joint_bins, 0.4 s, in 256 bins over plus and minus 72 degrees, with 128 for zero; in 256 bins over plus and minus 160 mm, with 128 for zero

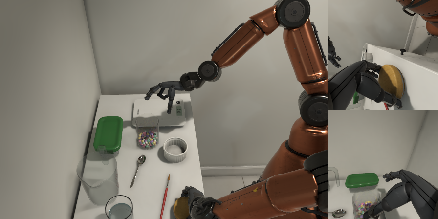R joints 22 17 14 119 22 -18 5, 563 -240 174, 49 45 -75, 76 -64 11, 81, tips 13 -11 103, 20 89 104, 5 90 105, -9 34 61. L joints 0 37 -6 112 -127 -33 18, 477 84 24, 39 -8 -92, 21 98 0, 79, tips 12 5 105, 17 -87 105, 3 -86 105, -10 -80 102. Torso joints 23. Camera 561 525 851, -2 -74 -68, -100 3 0

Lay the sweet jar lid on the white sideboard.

128 128 128 128 128 128 128 210 128 137 129 128 116 129 128 118 128 128 128 127 128 128 128 128 128 128 128 169 127 156 131 128 109 128 128 118 129 128 128 128 128
